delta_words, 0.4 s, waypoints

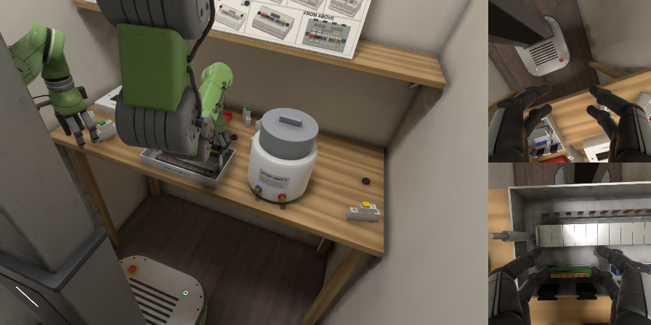R -68 634 717, -8 97 -22, -93 0 36, 84, tips 19 -50 147, 18 50 147, -18 41 147, -18 -40 147. L -420 524 635, 0 100 0, -74 0 68, 57, tips 18 37 146, 18 -36 147, -18 -37 147, -18 37 146. Base. Camera 1442, 6 68 73, 100 -8 0

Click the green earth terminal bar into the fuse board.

R down 2 near 1 tipaway 0 close 4t500502500i500498500m500521498r500479498 L right 0 tipaway 0 open 1t500500500i500500500m500500500r500500500
